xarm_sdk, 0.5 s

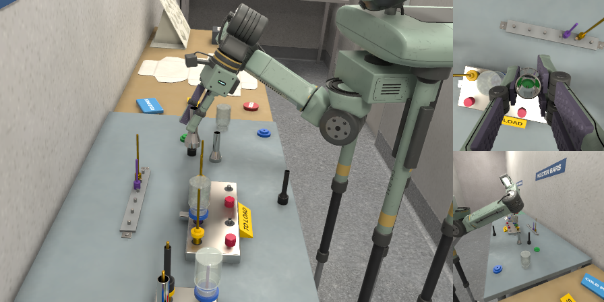R 682 125 252, 44 -1 -90, -4 -100 0, 20. Base. Camera 883 1099 715, -25 -85 -47, -97 24 7
arm.set_servo_cartesian([681.8, 124.8, 252.3, -179.8, -26.1, -2.3])
arm.set_gripper_position(140)
base.move(0.0, 0.0, 0.0)

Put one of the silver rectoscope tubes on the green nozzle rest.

arm.set_servo_cartesian([658.2, 128.1, 237.6, -180.2, -25.6, -5.0])
arm.set_gripper_position(113)
